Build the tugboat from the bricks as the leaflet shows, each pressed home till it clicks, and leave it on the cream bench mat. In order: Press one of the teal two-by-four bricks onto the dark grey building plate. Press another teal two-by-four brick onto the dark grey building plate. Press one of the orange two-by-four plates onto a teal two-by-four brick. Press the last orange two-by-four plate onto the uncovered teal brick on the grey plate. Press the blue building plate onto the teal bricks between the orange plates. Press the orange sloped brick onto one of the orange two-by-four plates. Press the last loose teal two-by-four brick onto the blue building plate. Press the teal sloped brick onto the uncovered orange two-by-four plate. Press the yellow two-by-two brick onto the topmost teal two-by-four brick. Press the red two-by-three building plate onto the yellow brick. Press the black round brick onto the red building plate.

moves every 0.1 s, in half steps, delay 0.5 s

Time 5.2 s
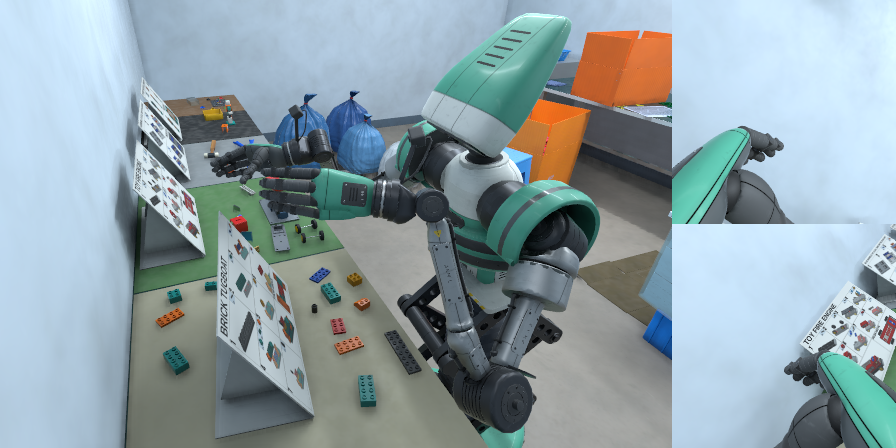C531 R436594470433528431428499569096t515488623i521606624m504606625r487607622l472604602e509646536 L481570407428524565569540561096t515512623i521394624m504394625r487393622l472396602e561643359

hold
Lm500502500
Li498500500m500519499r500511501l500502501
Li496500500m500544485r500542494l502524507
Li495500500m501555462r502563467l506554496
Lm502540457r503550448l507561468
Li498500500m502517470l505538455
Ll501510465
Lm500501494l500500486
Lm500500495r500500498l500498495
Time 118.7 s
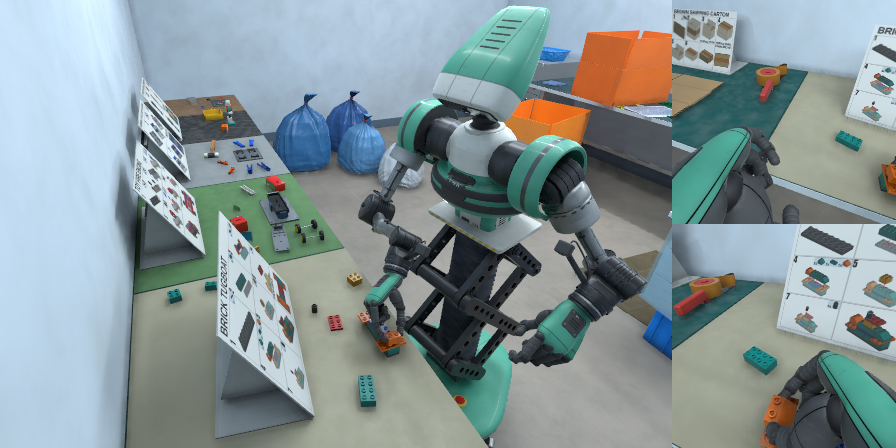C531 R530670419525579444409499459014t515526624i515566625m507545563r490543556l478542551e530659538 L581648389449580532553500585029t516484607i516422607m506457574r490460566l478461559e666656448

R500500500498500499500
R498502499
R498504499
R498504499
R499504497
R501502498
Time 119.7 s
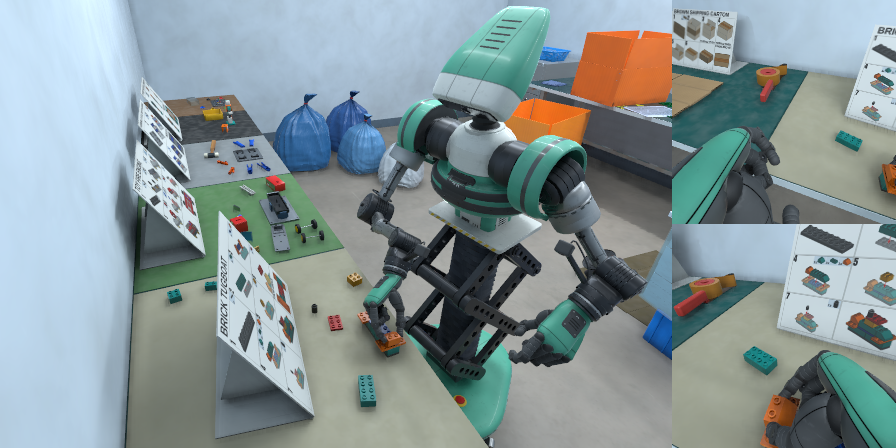C531 R530671419525578443409499459014t515526624i515566625m507545563r490543556l478542551e529659539 L581648390449580532553500585029t516484607i516422607m506457574r490460566l478461559e666657448

R497502501
R496502499
R497502498
R499504497
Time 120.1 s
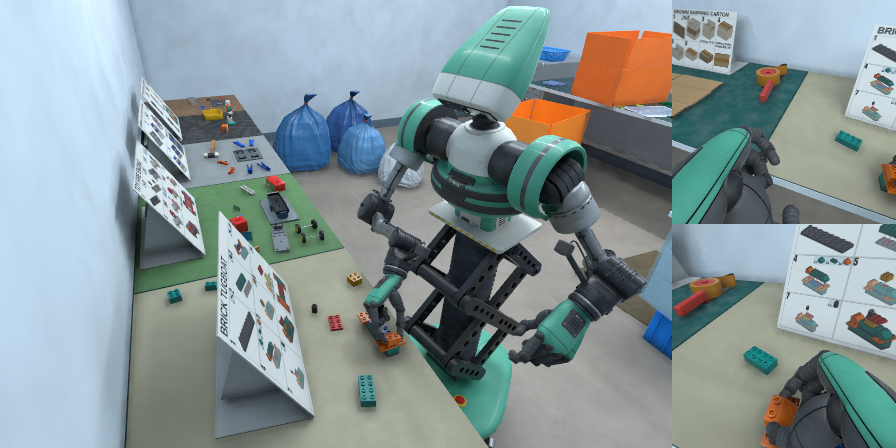C531 R530671419525578443409499459014t515526624i515566625m507545563r490543556l478542551e529659539 L581648389449580532553500585029t516484607i516422607m506457574r490460566l478461559e666657448

R500510500
R502514501
R502518501
R500520500
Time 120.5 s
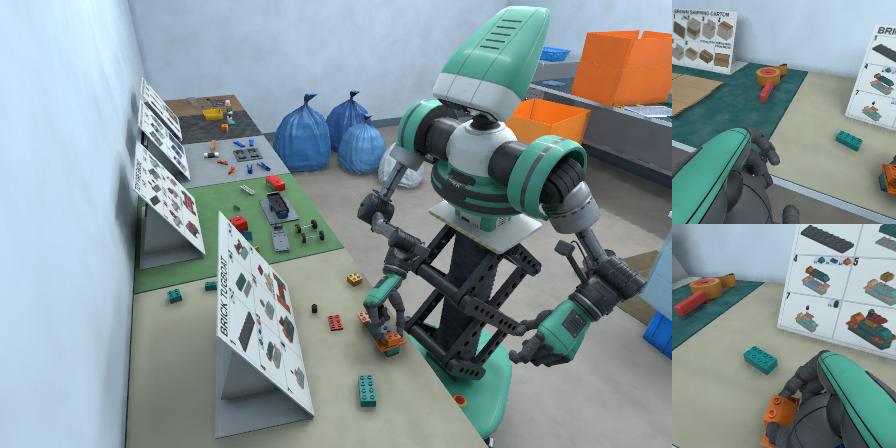C531 R530671419525578443409499459014t515526624i515566625m507545563r490543556l478542551e529659539 L581648389449580532553500585029t516484607i516422607m506457574r490460566l478461559e666657448

R500522500
R500526500
R500530500
R500532500
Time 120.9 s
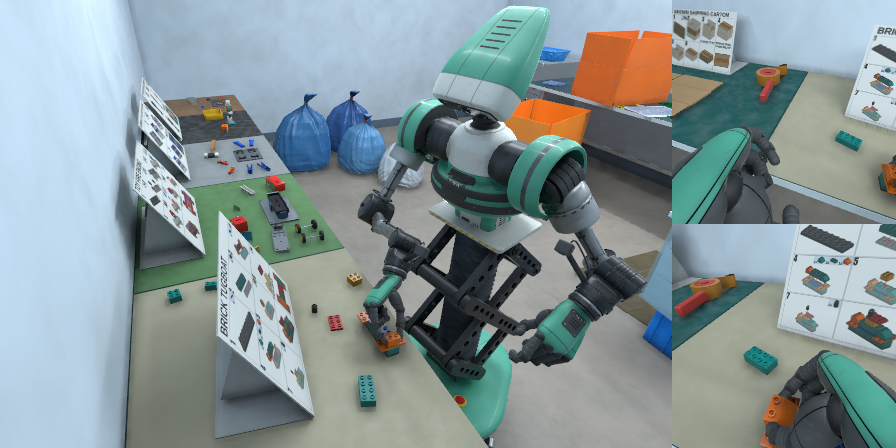C531 R530672419525578442409499459014t516526624i515566625m507545563r490543556l478542551e529659539 L581648390449580532553500585029t516484607i516422607m506457574r490460566l478461559e666656448

R499502497500500500500
R499500497503500499500
hold
Rt503531489
